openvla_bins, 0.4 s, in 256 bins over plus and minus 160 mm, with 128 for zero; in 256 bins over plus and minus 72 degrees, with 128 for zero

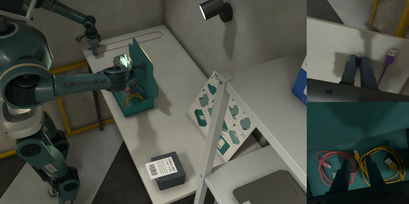R -94 -69 1703, 26 56 78, 43 66 -62, 30. L -344 -291 1957, 0 67 74, -39 -68 62, 11. Base. Camera 2072, 0 -68 -73

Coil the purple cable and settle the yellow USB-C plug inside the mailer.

133 133 140 128 127 122 43 133 129 125 127 96 93 1 128 128 128
